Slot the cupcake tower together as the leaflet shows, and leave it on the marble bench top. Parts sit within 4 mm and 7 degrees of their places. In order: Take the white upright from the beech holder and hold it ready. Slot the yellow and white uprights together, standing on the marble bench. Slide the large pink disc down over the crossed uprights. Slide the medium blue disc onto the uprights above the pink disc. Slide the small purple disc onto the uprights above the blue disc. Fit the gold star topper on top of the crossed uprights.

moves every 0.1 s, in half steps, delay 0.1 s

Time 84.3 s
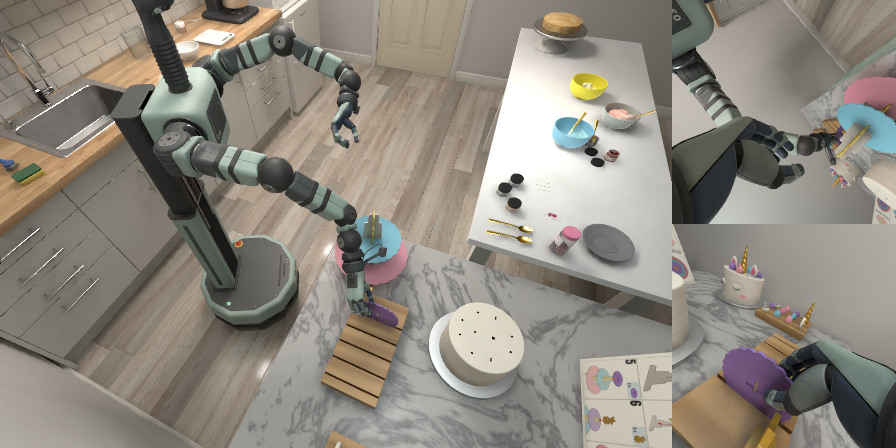C552 R518730353543587476467490406023t512521604i517557605m504557605r490557602e456648406 L507667461548539421588481544019t513477605i518445605m504445605r489444602e452623537

hold
hold
R497498503t500503500i500496500m500497500r500496500
Rt500505500i500495500m500495500r500494500
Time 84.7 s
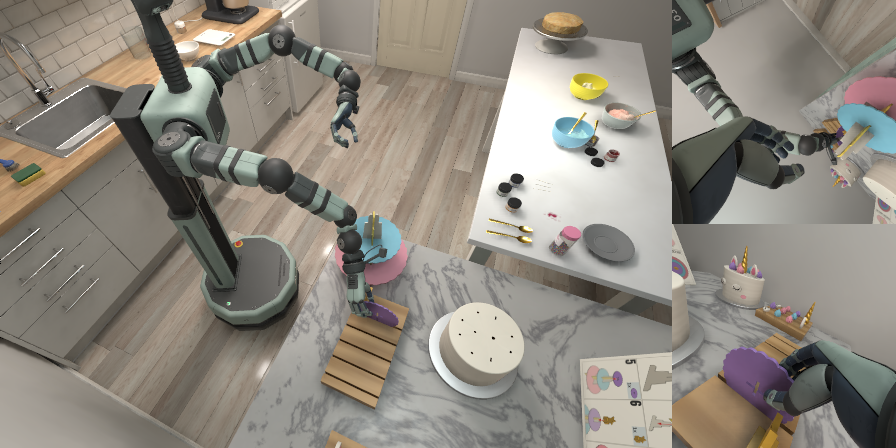C552 R518730352543587476467490406023t512521604i517557605m504557605r490557602e456649406 L507667461548539421588481544019t513477605i518445605m504445605r489444602e452623537

Ri500495500
Rt500504500i500494500m500495500r500494500
Rt500503500i500494500m500495500r500494500
Rt500503500i500494500m500495500r500494500
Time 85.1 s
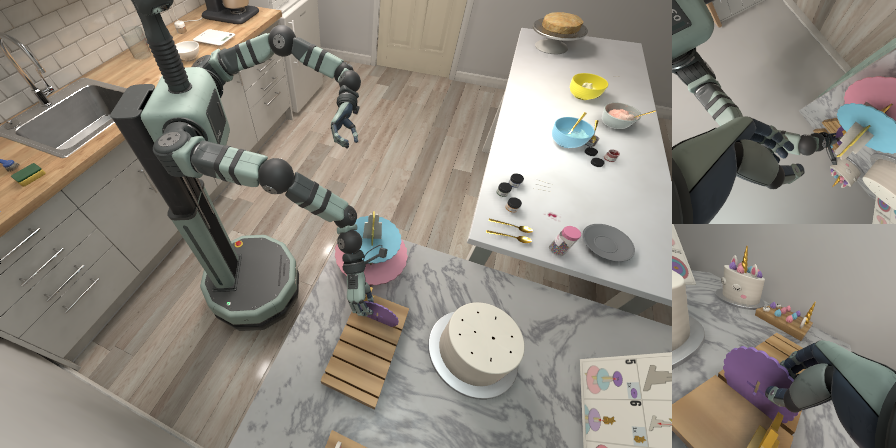C552 R518730352543587476467491406013t512526604i517551606m504552605r490551602e456649406 L507667461548539421588481544019t513477605i518445605m504445605r489444602e452623537

Rt500503500i500494500m500495500r500494500
Rt500504500i500494499m500495500
Rt500504500i500496499m500495500
Rt500503499i500497499m500500499r500497499
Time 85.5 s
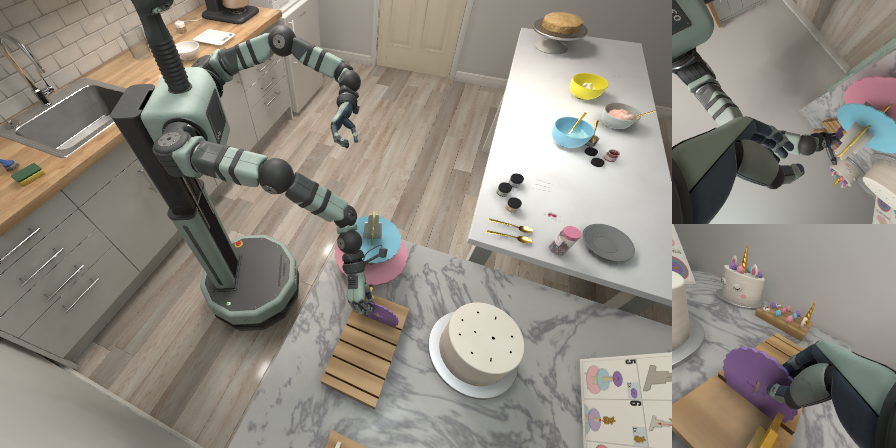C552 R518730352543587476467491406003t512529604i517544606m504545605r490543603e456649406 L507667461548539421588481544019t513477605i518445605m504445605r489444602e452623537

Rt501510496i500493497m500499498r500496500
Rt502517493i499489495m500497497
R496480501t502518492i499488495m500496498r501497498
R496450501r501495497
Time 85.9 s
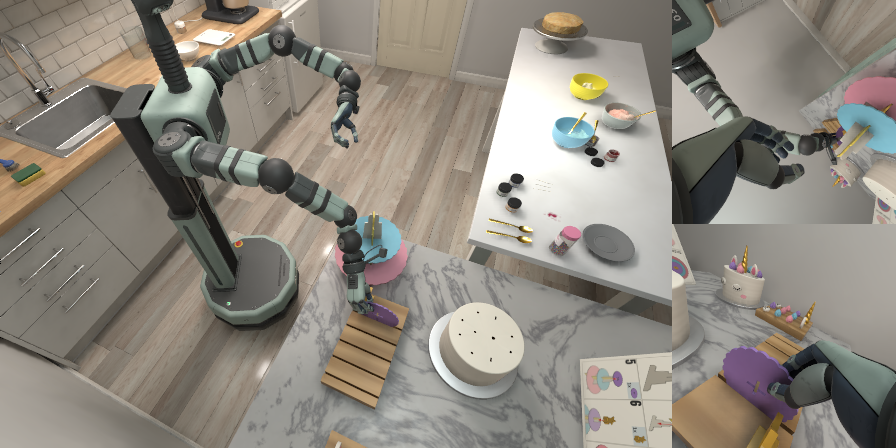C552 R518730352543587476467491406000t513531604i518543605m504543604r489541603e456649406 L507667461548539421588481544019t513477605i518445605m504445605r489444602e452623537

R496426501503498497500i498487495r501496498
R494416502507498496500t501517493r500497499
R494408499519496495500
R495400497533492493500
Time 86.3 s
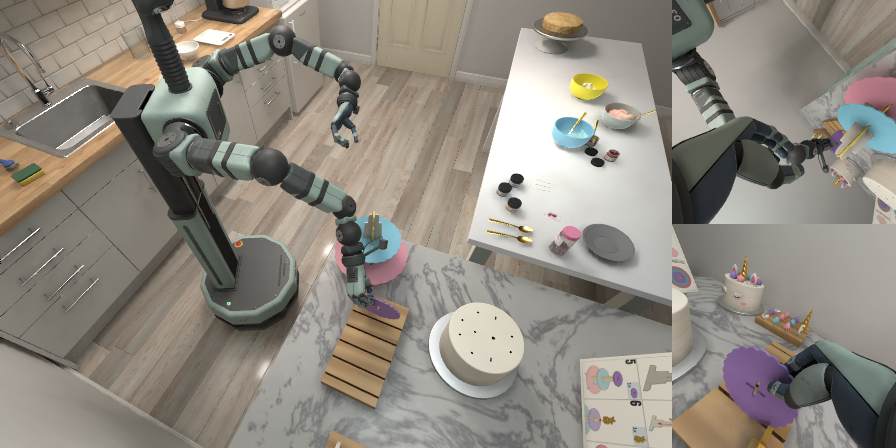C552 R518717352545587479468493405000t513532603i517544606m503542604r490539602e454636403 L507667461548539421588481544019t513477605i518445605m504445605r489444602e452623537

R495392494544490490500
R493390495549488488500
R494392499553488485500
R494398505553488485500
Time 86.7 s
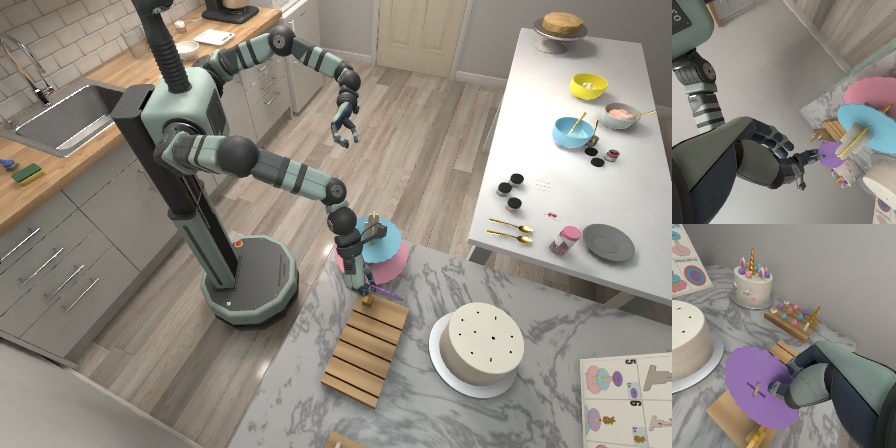C552 R517695352551586508475523406000t513532603i516544606m503542604r489539602e440618390 L507667461548539421588481544019t513477605i518445605m504445605r489444602e452623537

R496416524554488487500
R498444551554486487500
R497472578554488487500
R494492596553488485500
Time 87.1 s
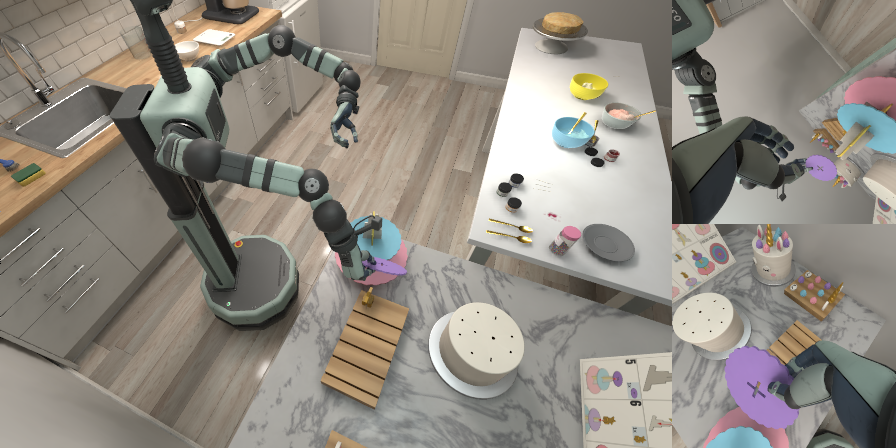C552 R517678358557570544488560421000t513532603i516544606m503542604r489539602e428613381 L507667461548539421588481544019t513477605i518445605m504445605r489444602e452623537

R494502606553488485500
R494506609554486487500
R495508608552488488500
R496514605549488488500
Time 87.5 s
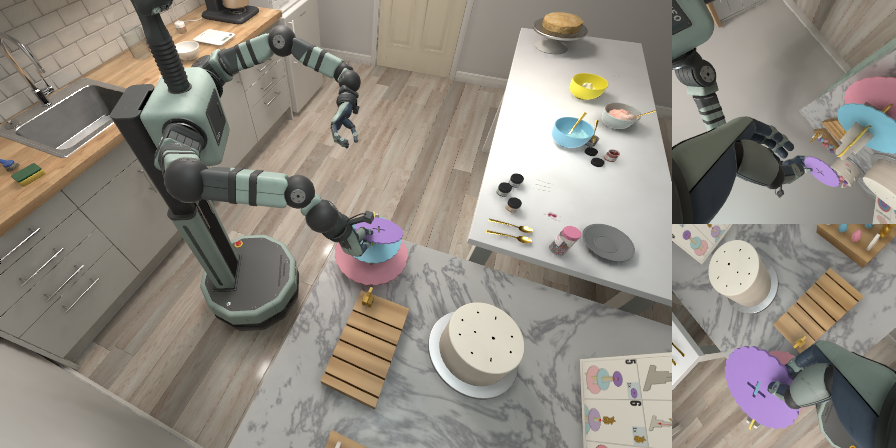C552 R517676380557541571501586449000t513532603i516544606m503542604r489539602e420619372 L507667461548539421588481544019t513477605i518445605m504445605r489444602e452623537

R496532589542490488500t500517493i501486494
R497558565529492491500
R497560537517496496500
R497532515
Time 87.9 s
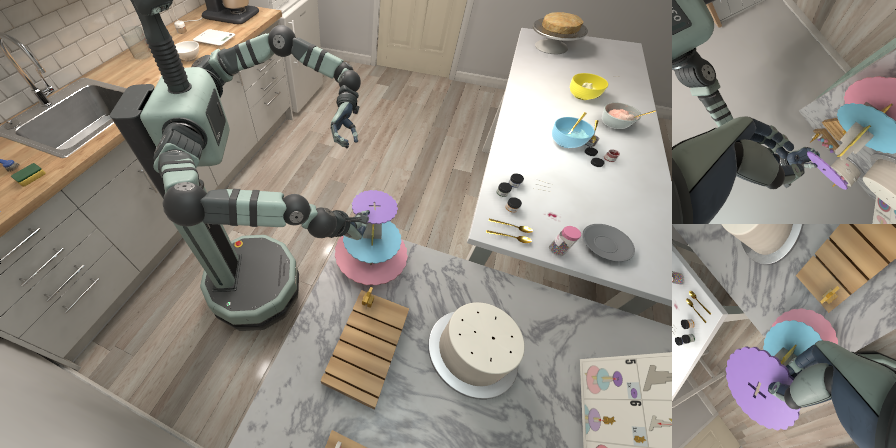C552 R516682399554513583511597478000t512532603i514543606m503542603r489539602e418631366 L507667461548539421588481544019t513477605i518445605m504445605r489444602e452623537

R497506505502500499500
R495498504
hold
hold
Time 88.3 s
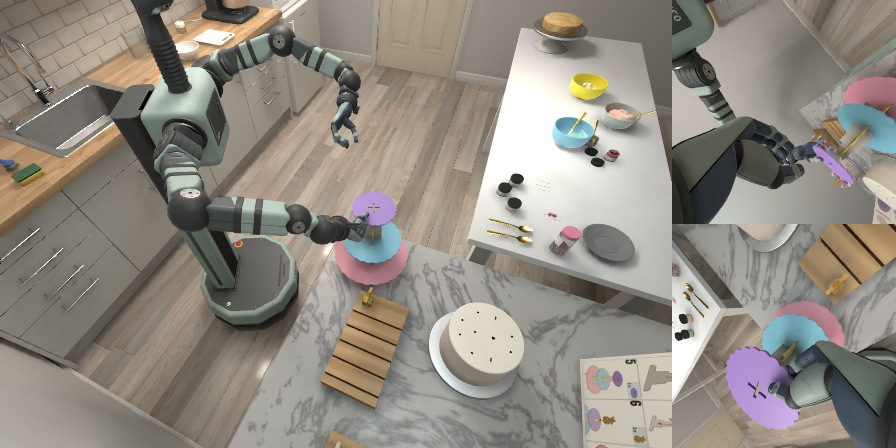C552 R516686401553510584512597481000t512532603i514543606m503542603r489539602e418633366 L507667461548539421588481544019t513477605i518445605m504445605r489444602e452623537

hold
R497500503
R497500503
hold
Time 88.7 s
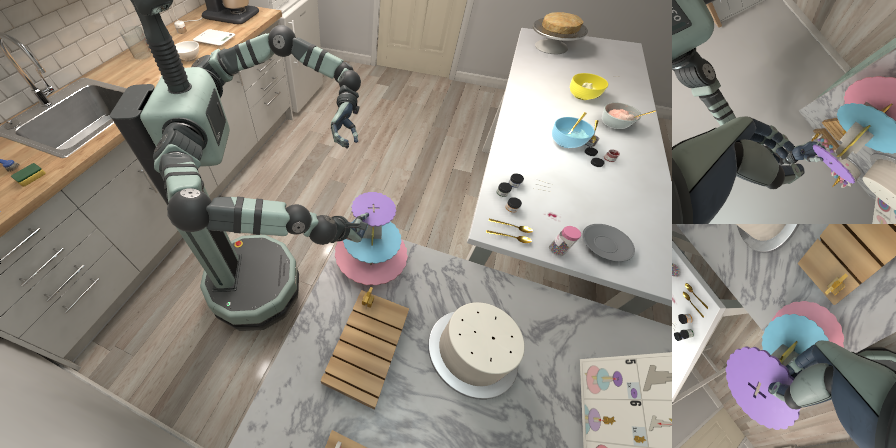C552 R516687401553510584512597481000t512532603i514543606m503542603r489539602e418633366 L507667461548539421588481544019t513477605i518445605m504445605r489444602e452623537

Ri502485493
hold
R497500503502500499500t500517494i501486494
R497512503505502493500i499490495m500498499
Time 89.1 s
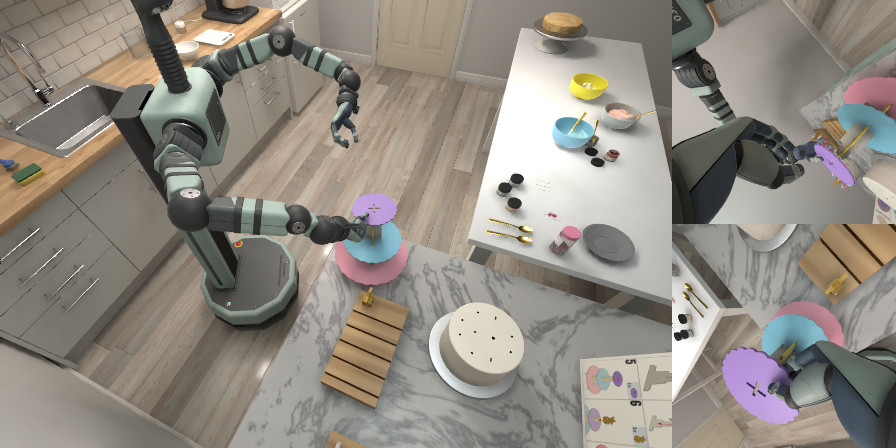C552 R516687401553510584512597481000t512531604i518542605m503542604r489540602e418633366 L507667461548539421588481544019t513477605i518445605m504445605r489444602e452623537

R495524504509506485500
R495530504513508481500
R495528504513506481500
R497518503507504489500
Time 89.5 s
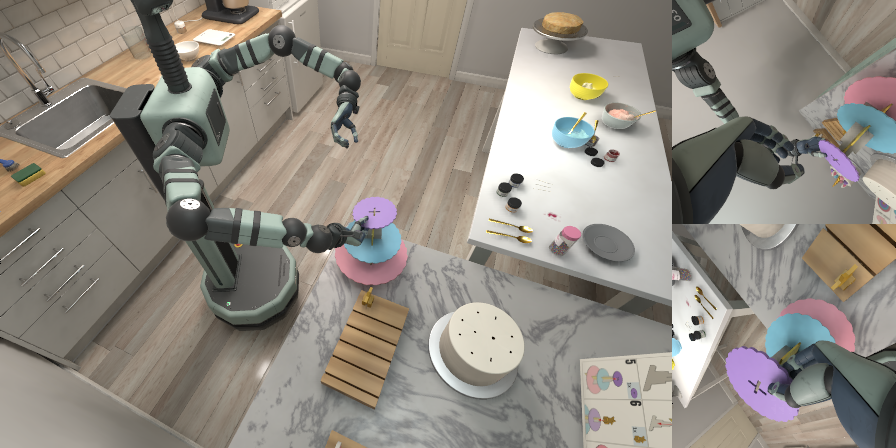C552 R516692401557498582521597488000t512531604i518543605m503543604r489540603e416639364 L507667461548539421588481544019t513477605i518445605m504445605r489444602e452623537

R497504503502502496500
hold
Rt500517493r501496498
hold
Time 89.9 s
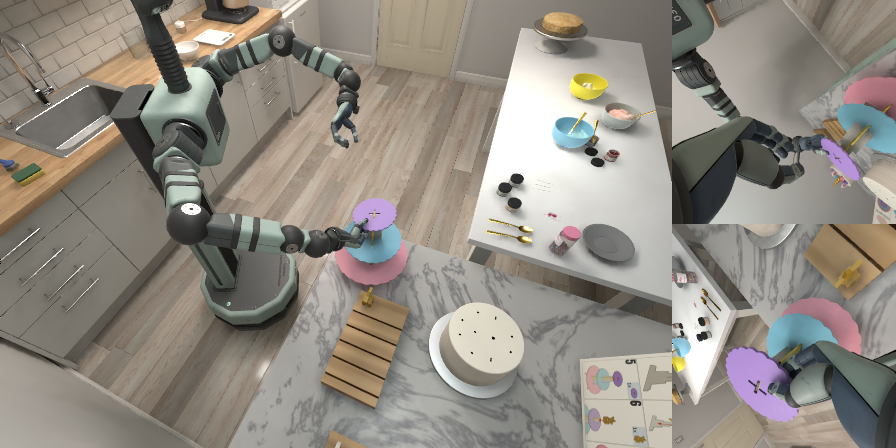C552 R516693401558495581524596489000t512531604i518543605m503543604r489540602e415641363 L507667461548539421588481544019t513477605i518445605m504445605r489444602e452623537

hold
R496496501
hold
hold
R497496503
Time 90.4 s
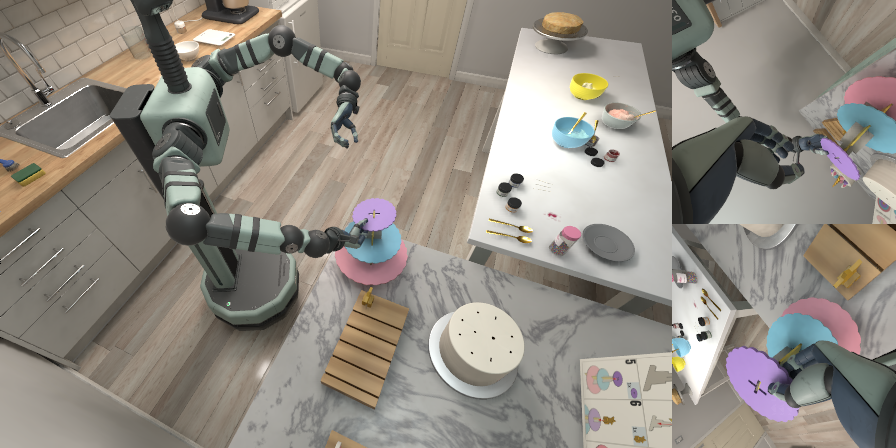C552 R516693401558495581524596489000t512531604i518543605m503543604r489540602e415641363 L507667461548539421588481544019t513477605i518445605m504445605r489444602e452623537

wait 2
R498498501507496499500
R500500503514492501500
R500502503517490502500
R500500503515490503500
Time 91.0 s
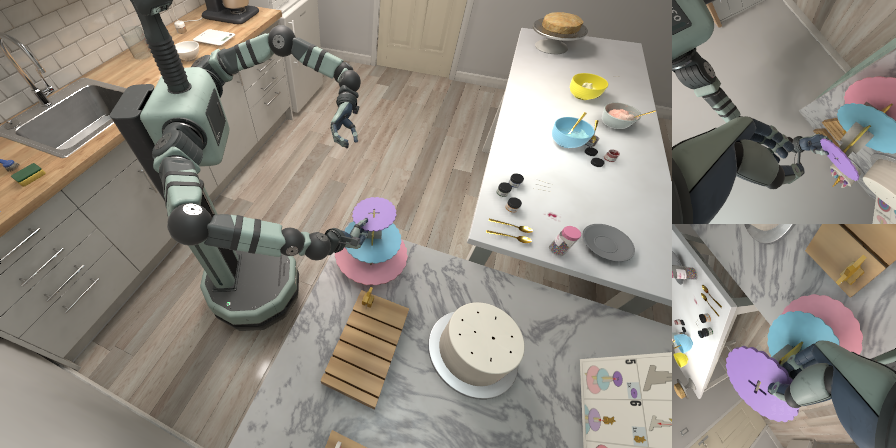C552 R516693401555491583524597495000t512531604i518543605m503543604r489540602e416642363 L507667461548539421588481544019t513477605i518445605m504445605r489444602e452623537

R497498503510494502500
hold
hold
R497498503
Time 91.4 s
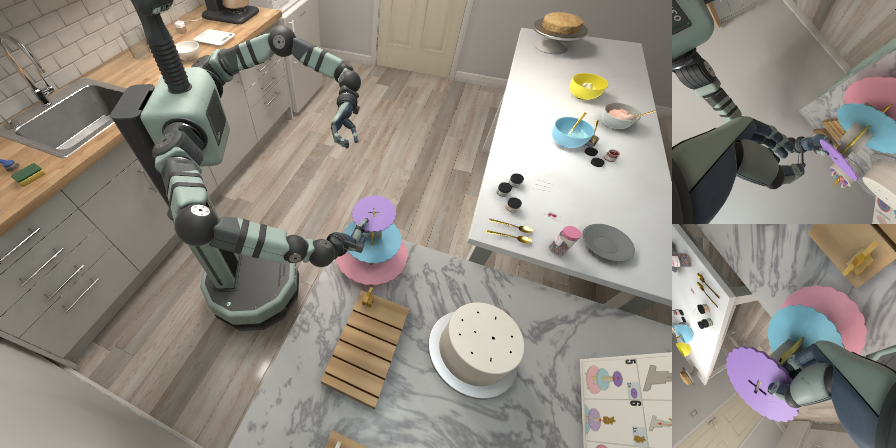C552 R516693401552485584522597503000t512531604i518543605m503543604r489540602e418644364 L507667461548539421588481544019t513477605i518445605m504445605r489444602e452623537

hold
hold
R498504504502500499500
R498510504
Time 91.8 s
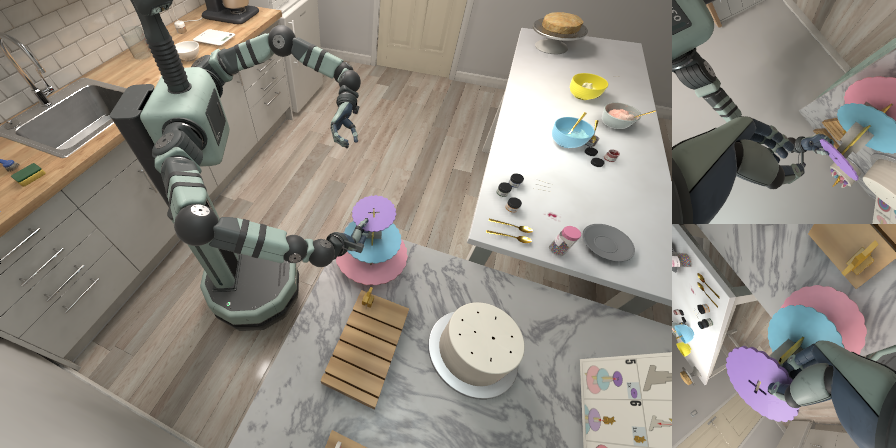C552 R516693401552485584523597503000t512531604i518543605m503543604r489540602e418644364 L507667461548539421588481544019t513477605i518445605m504445605r489444602e452623537

R498508504
R501502504t501517493i499489496r501495497
R502498506
R504498507
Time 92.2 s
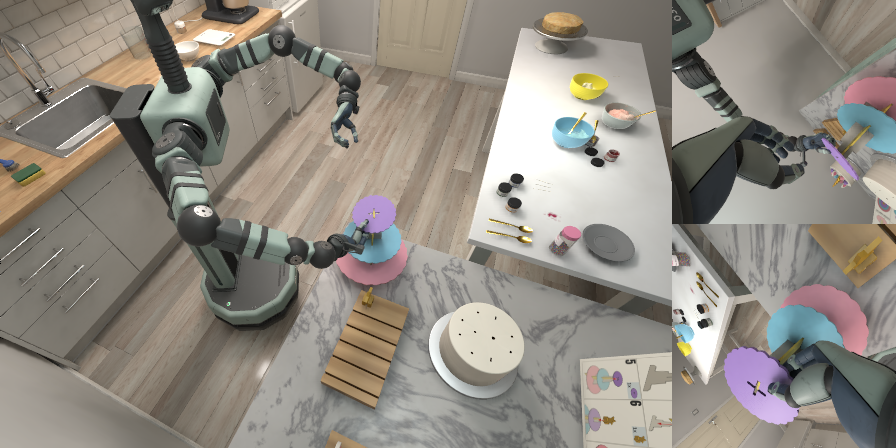C552 R517695402552484584523597504000t512532604i518544606m503543604r489540602e419645365 L507667461548539421588481544019t513477605i518445605m504445605r489444602e452623537

R502496506494500505500
R497494503489500512500
R493494501487500513500
R492496499487502513500
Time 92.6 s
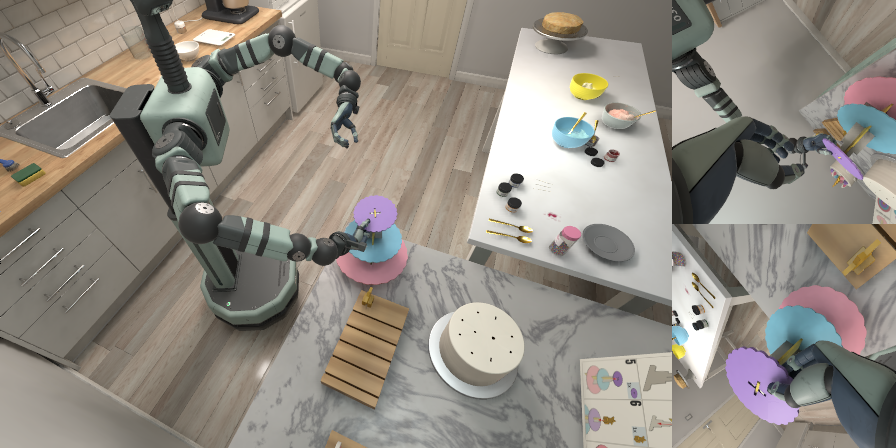C552 R518695402552490585519598500000t513531604i519543606m503542604r489539602e420643365 L507667461548539421588481544019t513477605i518445605m504445605r489444602e452623537

hold
R496498501497500503500
hold
hold
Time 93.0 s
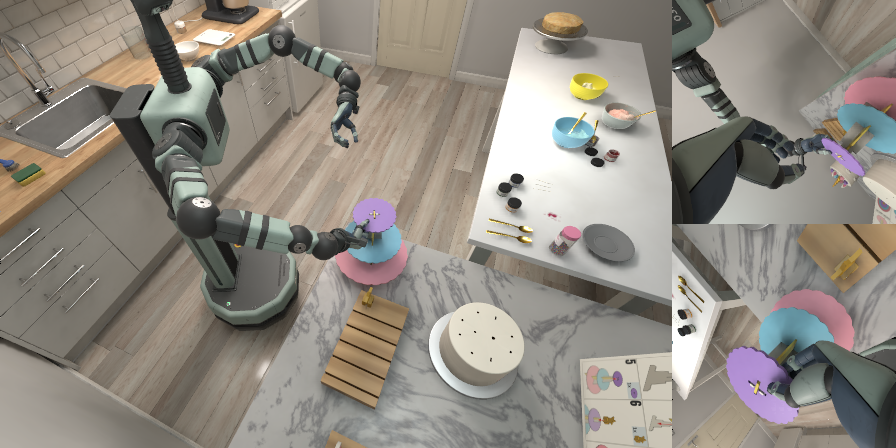C552 R517695402553498585513599495000t513531604i519543606m503542604r489539602e420640366 L507667461548539421588481544019t513477605i518445605m504445605r489444602e452623537

R494518502496502498500
R493538504495506497500
R493540504
R497526503
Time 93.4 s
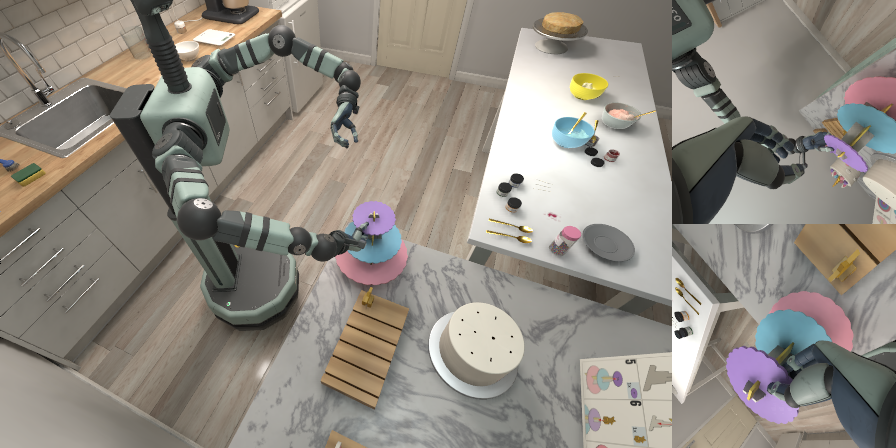C552 R516700402555499584514599492000t513531604i519543606m503542604r489539602e420641365 L507667461548539421588481544019t513477605i518445605m504445605r489444602e452623537

R497512503
R497502503
hold
Ri498488495m500499500
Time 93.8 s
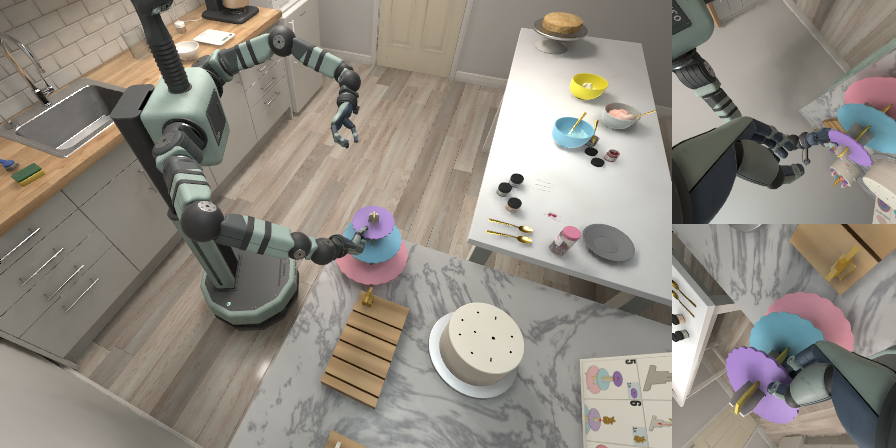C552 R516703402555499583514599492000t513531604i519543606m503542604r489539602e421643366 L507667461548539421588481544019t513477605i518445605m504445605r489444602e452623537

Rt500514495i498491496r501497499
Rt500505499i499497499r500499500
Rt499500500i499501500m500500499r500500499
Rt500499500i500501500m500501500r500501499
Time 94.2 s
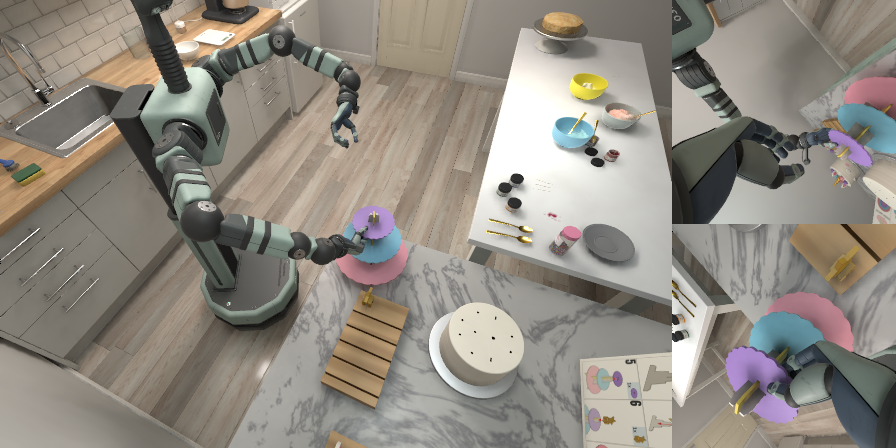C552 R516703402555499583514599492000t513530604i519544606m503542604r489539602e421643366 L507667461548539421588481544019t513477605i518445605m504445605r489444602e452623537

Ri500501500m500502500
Rt500500499i500501500r500502500
Rt500498500i500503500m500503500r500503500
Rt500493500i500508500m500508501r500508500
Rt500490500i500512499m500511501r500513501
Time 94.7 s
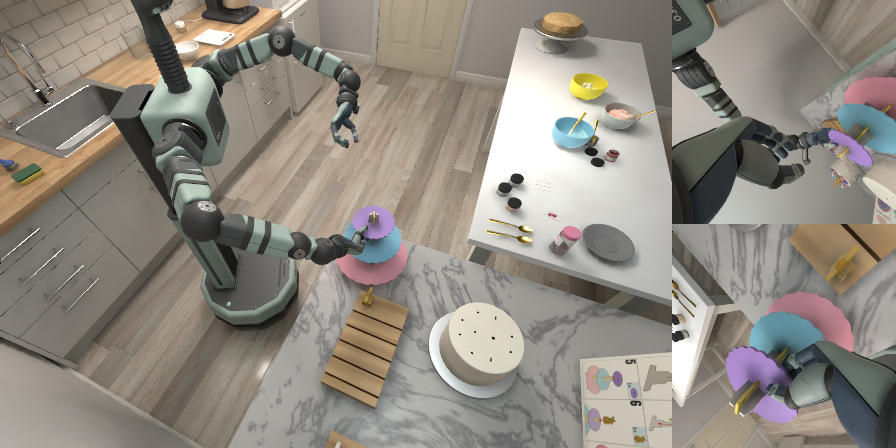C552 R516703402555499583514599492005t513528604i519546606m503545604r489542601e421643366 L507667461548539421588481544019t513477605i518445605m504445605r489444602e452623537

Rt500489500i499513499m500513501r500514501
Rt500489500i499512500m500513501r501514501
Rt500489500i499511500m500512500r501514500
Rt500490500i500510500m500511500r501513500
